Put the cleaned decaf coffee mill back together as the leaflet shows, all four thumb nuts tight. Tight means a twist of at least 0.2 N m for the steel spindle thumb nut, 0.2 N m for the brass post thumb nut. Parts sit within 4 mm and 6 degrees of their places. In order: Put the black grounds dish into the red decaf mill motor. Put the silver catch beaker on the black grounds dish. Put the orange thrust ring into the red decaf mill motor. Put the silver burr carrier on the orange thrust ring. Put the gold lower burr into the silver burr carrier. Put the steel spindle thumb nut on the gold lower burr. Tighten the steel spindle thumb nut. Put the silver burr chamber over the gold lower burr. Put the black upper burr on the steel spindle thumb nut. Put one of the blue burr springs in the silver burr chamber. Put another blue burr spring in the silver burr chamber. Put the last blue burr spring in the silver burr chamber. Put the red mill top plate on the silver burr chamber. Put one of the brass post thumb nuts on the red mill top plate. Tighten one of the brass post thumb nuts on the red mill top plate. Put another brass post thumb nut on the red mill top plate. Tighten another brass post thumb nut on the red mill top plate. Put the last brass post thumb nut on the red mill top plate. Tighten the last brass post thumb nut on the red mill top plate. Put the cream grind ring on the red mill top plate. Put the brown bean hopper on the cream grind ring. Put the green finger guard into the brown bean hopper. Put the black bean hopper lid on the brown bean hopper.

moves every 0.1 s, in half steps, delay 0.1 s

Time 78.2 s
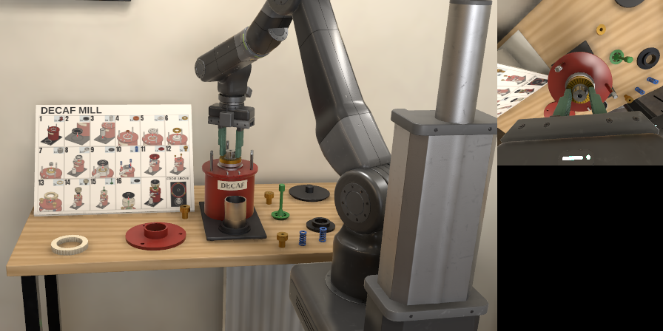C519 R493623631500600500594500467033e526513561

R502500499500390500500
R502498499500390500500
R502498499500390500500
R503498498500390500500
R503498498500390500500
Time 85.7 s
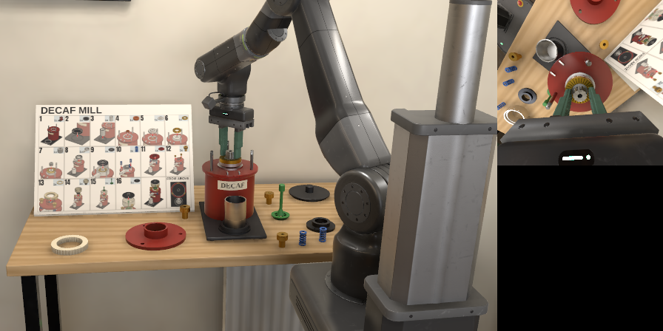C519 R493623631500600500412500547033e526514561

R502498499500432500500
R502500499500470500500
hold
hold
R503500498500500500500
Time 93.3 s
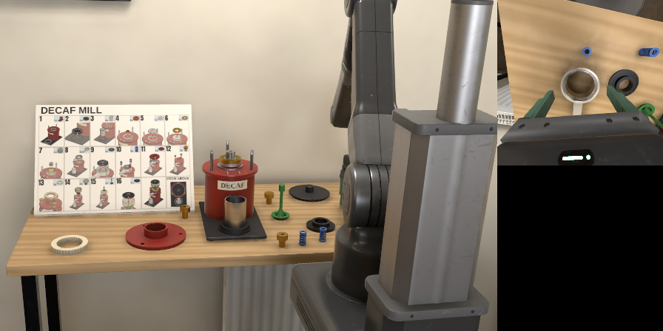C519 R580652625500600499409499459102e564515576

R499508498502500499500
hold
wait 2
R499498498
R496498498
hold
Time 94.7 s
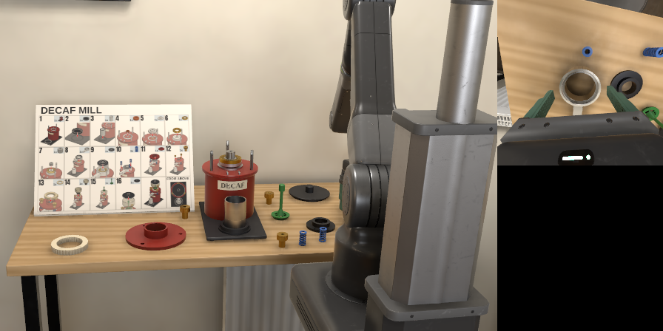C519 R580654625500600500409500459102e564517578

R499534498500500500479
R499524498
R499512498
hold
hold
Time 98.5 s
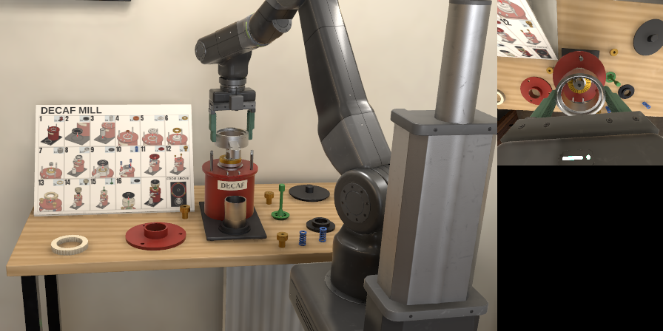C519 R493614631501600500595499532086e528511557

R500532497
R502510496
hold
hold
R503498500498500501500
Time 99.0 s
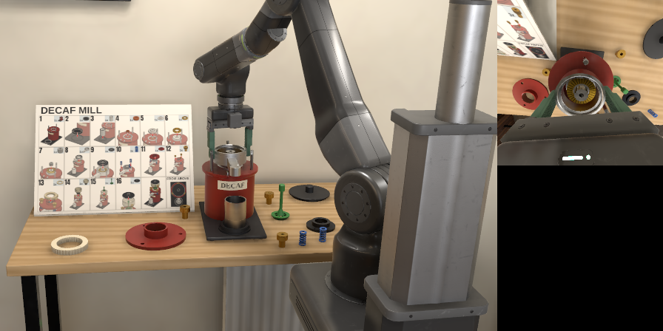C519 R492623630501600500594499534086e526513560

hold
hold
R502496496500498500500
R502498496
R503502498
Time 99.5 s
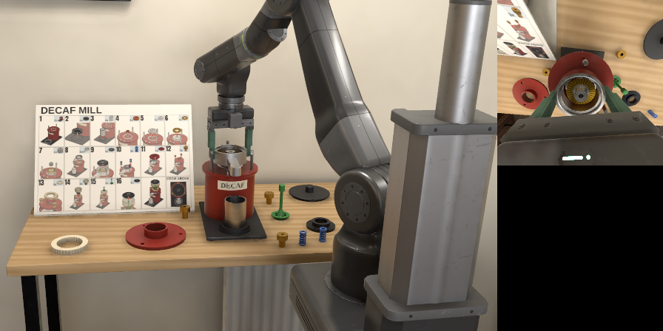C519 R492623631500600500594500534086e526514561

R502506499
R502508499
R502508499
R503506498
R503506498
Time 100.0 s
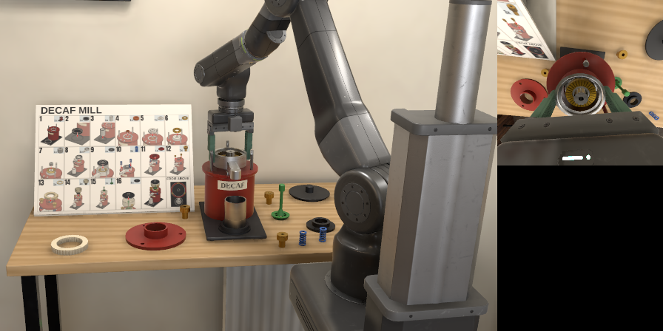C519 R492626631500600500594500535086e525514562

R503510498
R502510499
R500504497
R502496499
hold
hold
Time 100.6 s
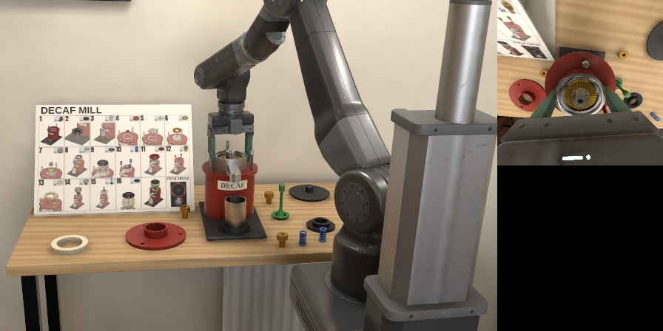C519 R493627631500600500594500535086e525515562

hold
hold
hold
R502496496
hold
hold
R500498497500500500510
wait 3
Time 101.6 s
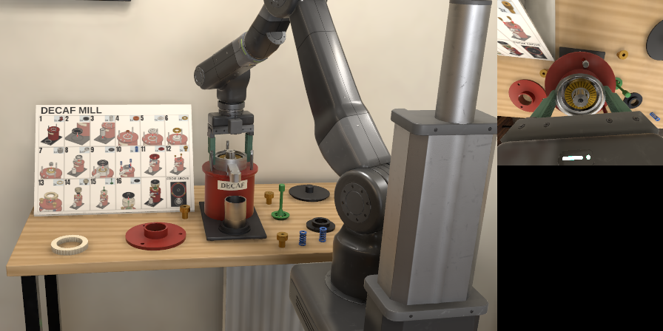C519 R493627631500600500594500535086e525515562

hold
hold
R502496499
R502480499
R503462498
R505442496
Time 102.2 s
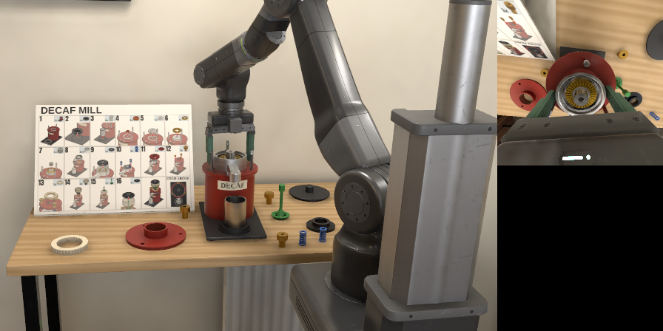C519 R492627631500600500594500535096e525514561

R508430497
R525438494500502500500
R548456488500504500466
R573478482500506500500
R594496477500508500500
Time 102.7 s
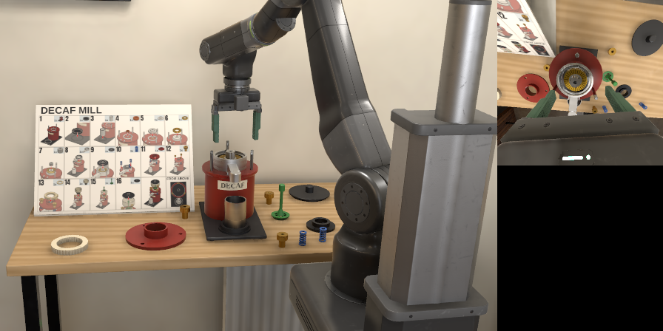C519 R496612630500600500594500534096e532508555

R602506474500508500500
R602512474500508500500
R596528475500508500500
R585548478500508500500
R575566481499508498500
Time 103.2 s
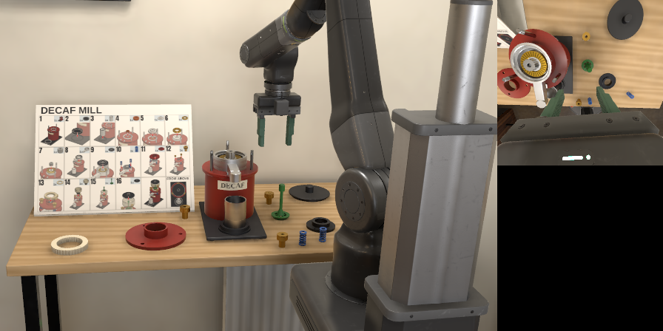C519 R523614623499600500597501526062e544503550

R566578482499506498500
R563582484502504499500
R562580483502506499500
R563580482500506500500
R560582484500506500500
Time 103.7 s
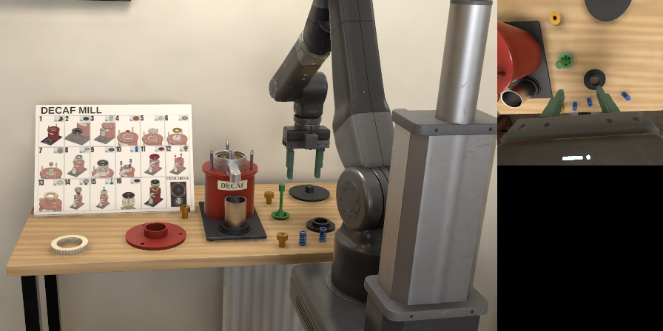C519 R542634619500600500598500520062e547506558

R549582487
R535578490502502499500
R518558494
R506534495
R502514496
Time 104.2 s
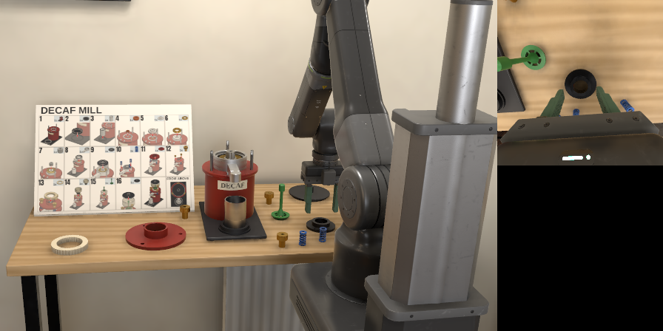C519 R553655617500600500598500517062e548515573

hold
hold
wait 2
R499508498
R497518500
R499524498
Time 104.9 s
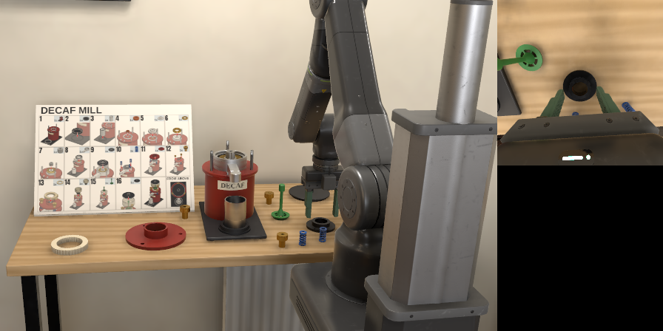C519 R553658616500600500598500517062e547516575

R500524500500500500479
R502516499
R500508497
hold
hold
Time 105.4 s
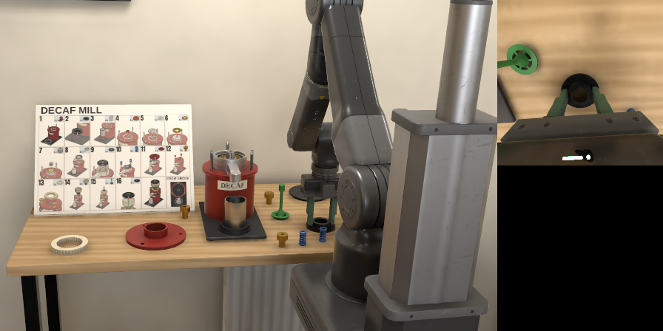C519 R553663617500600500598500517047e546520579

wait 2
R496478498500500500490
R492450499
R476424505
R460408509
R445404513
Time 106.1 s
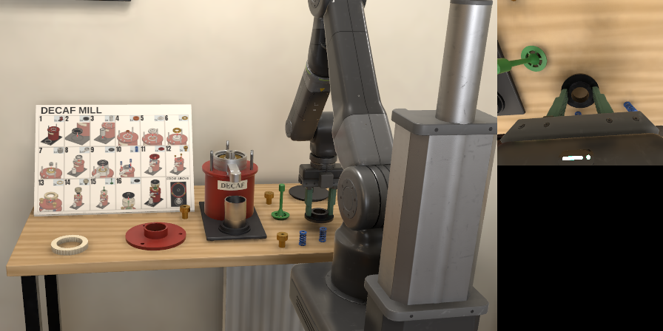C519 R550654617500600500599500517047e546514572

R441406513
R439410514
R439410514
R441410513
R439412514
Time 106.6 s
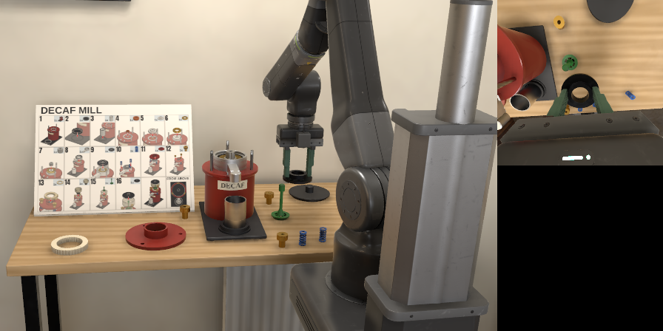C519 R535629621500600500598500517047e545505556

R433418516
R427428518
R414450520
R403474523
R399492524
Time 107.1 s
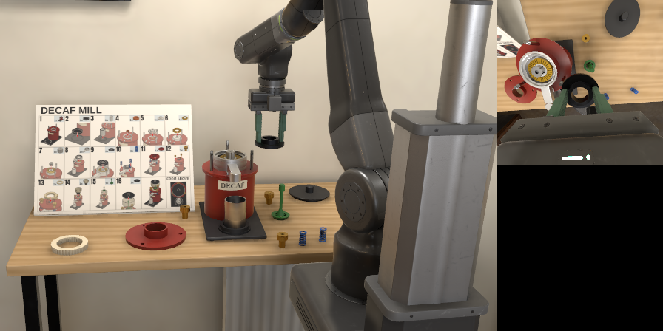C519 R515609626500600500598500517047e541504550

R406502523
R428522517
R455538510
R482540503
R497528500
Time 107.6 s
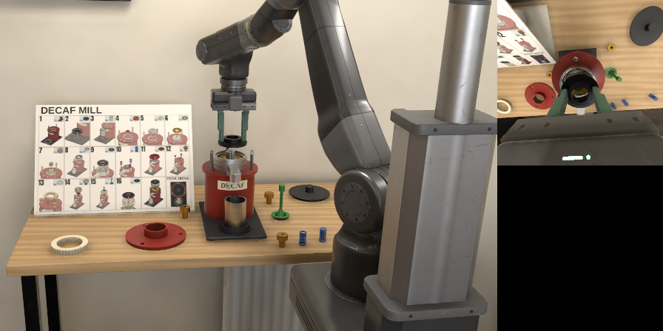C519 R493613631500600500598500517047e529511557

R503512498
R503502498
hold
hold
hold
hold
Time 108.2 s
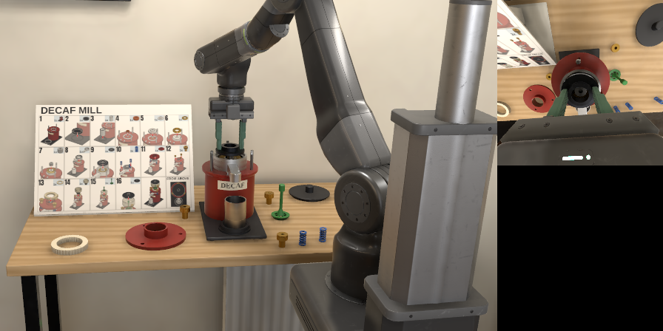C519 R492618631500600500598500517047e527512559

hold
R504496499
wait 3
R503500498
R503502498
R503504498
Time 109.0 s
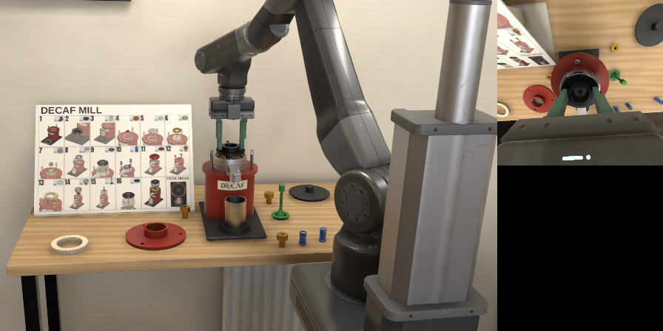C519 R493618631500600500598500517047e527512559

R500506497
R500506497
R502506499
R502506499
R503506498
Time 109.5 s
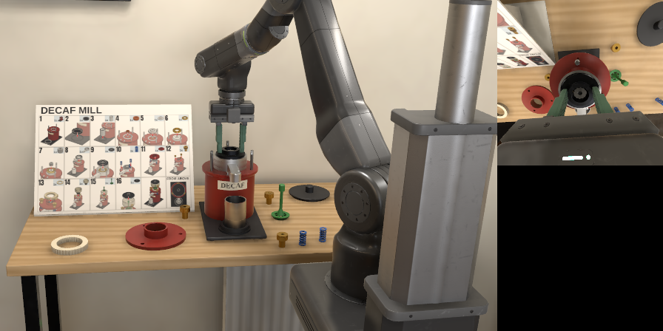C519 R493620631500600500598500517047e527513560

R503502498
R503500498
hold
hold
R502496499
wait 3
R502498499500500500510
R502498499500500500509
hold
hold
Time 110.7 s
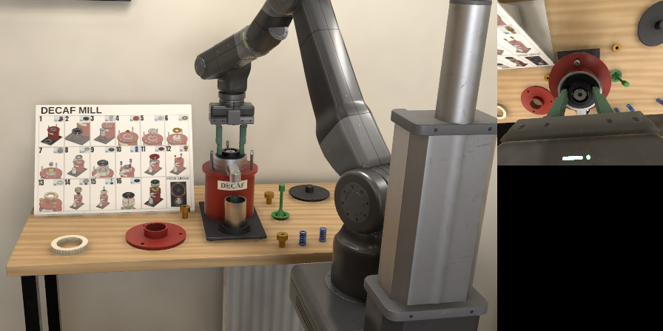C519 R493621631500600500598500517047e526513560

hold
hold
R503492498
R505474496
R510460490
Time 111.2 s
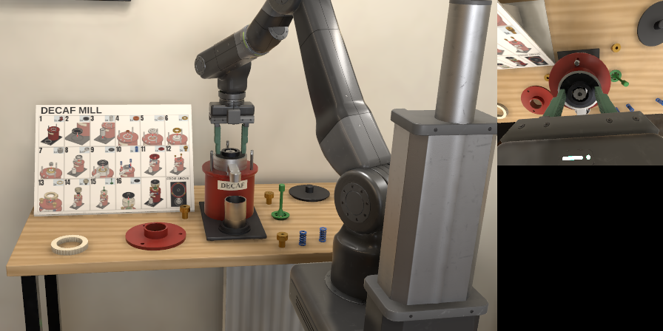C519 R493620631500600500598500517056e527513560

R524454478
R542462462500502500476
R564482442
R576506431
R577530429
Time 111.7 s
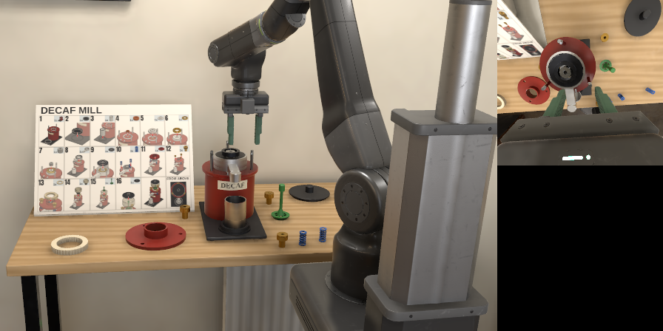C519 R503612622500600500599500517054e535506551

R573550433
R568562436
R566566440
R566566440
R566566440
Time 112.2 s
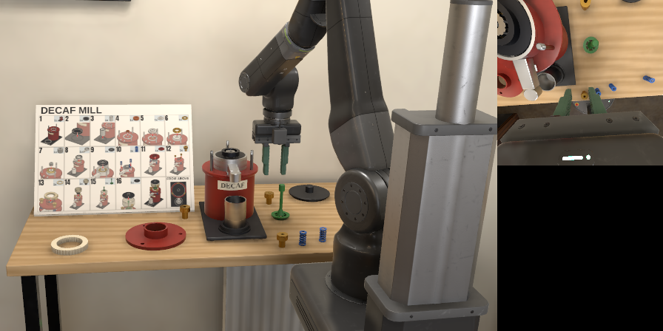C519 R522628605500600500599500516032e542501544

R566568440
R561570444
R549576452
R535572467
R520554483
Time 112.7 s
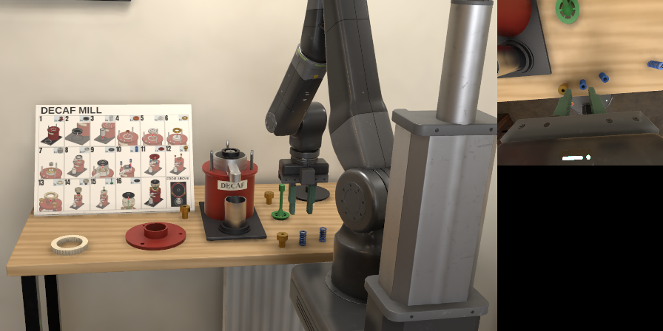C519 R538647591500600500599500516032e542504550

R507530493
R500512497
hold
hold
R499510498
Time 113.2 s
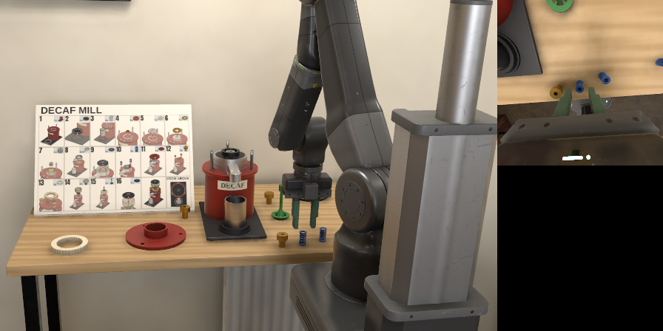C519 R539653589500600500599500516032e538508558

R499524498
R499530498
R502530499500500500481
R502520499
R502510499
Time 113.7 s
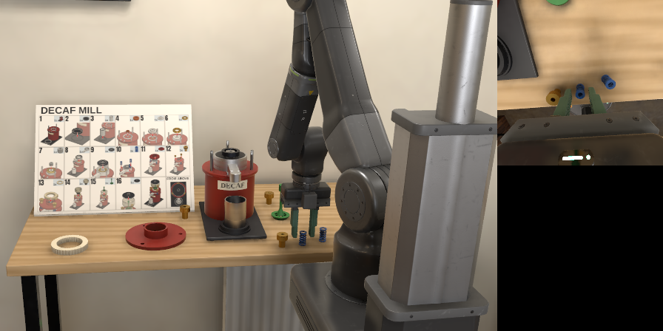C519 R539659589500600500599500516032e535512563

hold
hold
hold
R499500498500500500493
hold
hold
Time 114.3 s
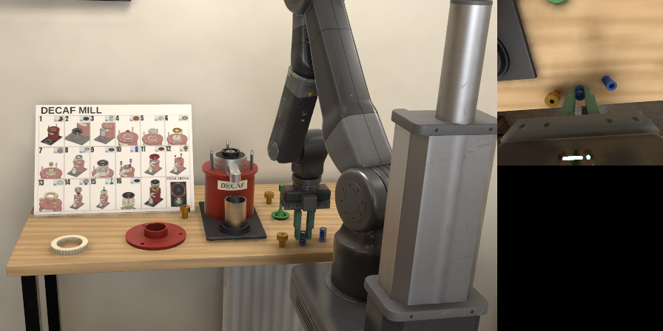C519 R539661589500600500599500516017e534513565

hold
R502476499
R498452501500498500500
R491428511500490500500
R479414525500482500500
R466414539500472500500
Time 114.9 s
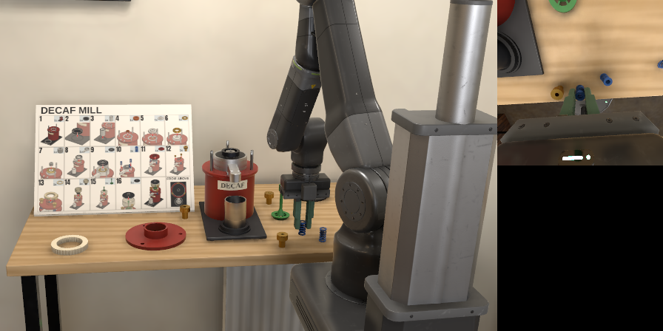C519 R538652591500600500598500520017e538507556

R458420548500466500500
R453424554500462500500
R453426554498462501500
R453426554498462501500
R453424554500462500500
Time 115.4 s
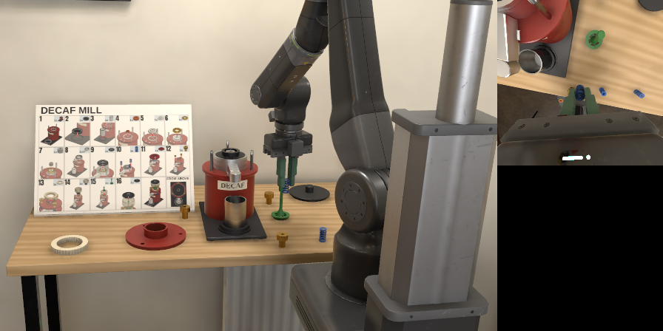C519 R527630603500600500587500549017e543501545

R453424554500462500500
R454426553500464500500
R455432554501464502500
R454444553501464502500
R462474542500470500500
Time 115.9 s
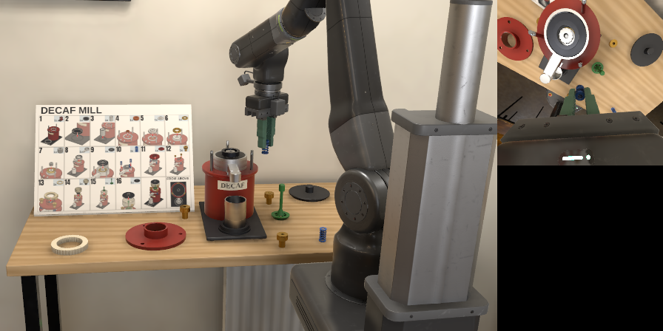C519 R514610618500600500565500576017e542502545

R473504531500478500500
R487522517500488500500
R496524505
R500514497503498500500
hold
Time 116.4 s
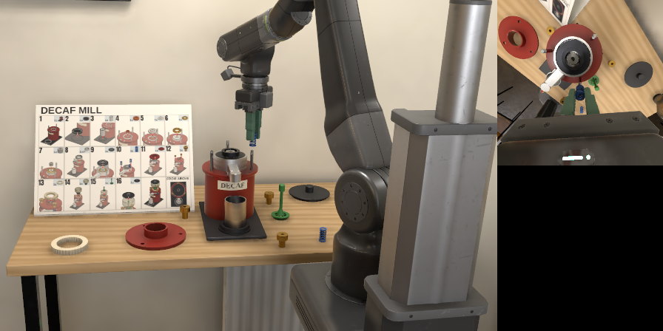C519 R507609626500600499551501586017e537505551

hold
hold
hold
R502502499
R502508499
